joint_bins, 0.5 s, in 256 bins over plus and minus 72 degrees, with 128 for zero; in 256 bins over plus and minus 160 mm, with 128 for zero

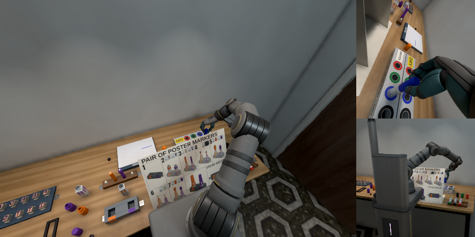R joints 56 50 20 74 23 72 -117, 455 -234 136, 1 4 -100, 42 91 4, 13, tips 13 27 105, 20 53 105, 5 52 105. Torso joints 586. Base. Camera 16 127 763, 67 -27 -69, -38 -93 0

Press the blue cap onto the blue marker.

128 128 128 128 128 128 128 56 128 114 132 129 136 130 128 136 130 128 128 128 128
